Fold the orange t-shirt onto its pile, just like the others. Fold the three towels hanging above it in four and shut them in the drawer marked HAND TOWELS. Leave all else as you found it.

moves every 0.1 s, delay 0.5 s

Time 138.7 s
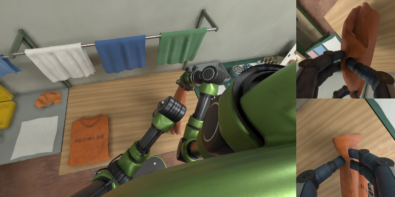C560 R554662357503595530594508467002t500492642i512511645m488511645e548658266 L540662315554582521423538552000t500507642i512491645m488490645e471651241 E475560

Ri500484493
Rt500517491m500484493
hold
L499499498
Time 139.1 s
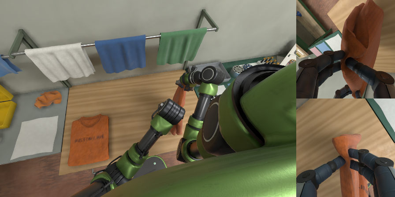C560 R554663357503595530595507470002t500492642i512511645m488511645e548658266 L541663315557579522424541551000t500507642i512491645m488490645e470652239 E475560

hold
hold
hold
hold
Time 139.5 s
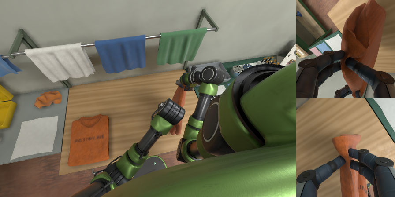C560 R554663357503595530595507470002t500492642i512511645m488511645e547658266 L541663315557579521424541551000t500507642i512491645m488490645e469652239 E475560

hold
L499499498
hold
hold
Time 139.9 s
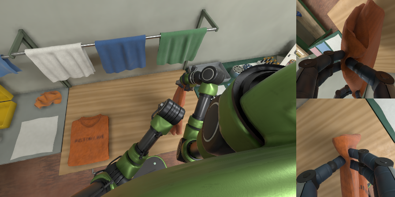C560 R554663357503595530595507470002t500492642i512511645m488511645e547658266 L541663315557579521424541551000t500507642i512491645m488490645e469652239 E475560

hold
R498500498501500498500 L498500497499499499500
R497501497500499497500 L497501496498498499500
R493502497499498496500 L494502496497498497500
R489503498498497496500 L492503496496498496500
R483505498497497495500 L490505496494497494500
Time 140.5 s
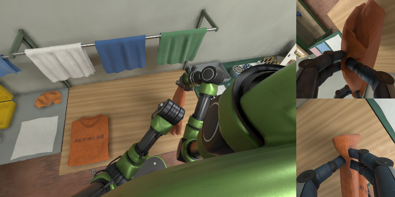C560 R554663357503595530595507470002t500492642i512511645m488511645e547658266 L541663315557579521424541551000t500507642i512491645m488490645e469652239 E475560

R479507498497496493500 L488507495492496493500
R474509498496495492500 L485510495491495492500
R470511497495494491500 L482512494490494492500
R467514497494493491500 L480514494490493492500
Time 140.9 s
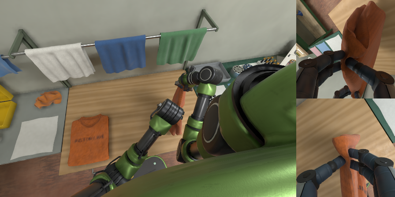C560 R553663356505595530596503471002t500492642i512511645m488511645e547658265 L540663314558579520424544549000t500507642i512491645m488490645e469653239 E475560

R465516496494493490500 L479516494489493492500
R465518496494493491500 L477518494490493493500
R464519496495494492500 L476520494491493494500
R465520496495495493500 L475521494492493496500
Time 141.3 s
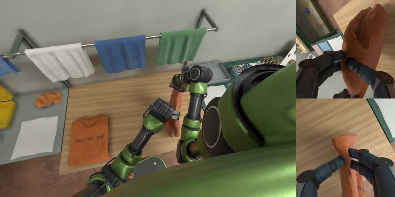C560 R545666356512596526597494476002t500492642i512511646m488511645e547658265 L536667313564575516426554540000t500507642i512491645m488490645e465654237 E475560

R465522496494495493500 L474522494492494497500
R465524497494495493500 L474524495493495499500
R465526497493495494500 L474526495493495500500
R466528497493496494500 L473528496494495502500
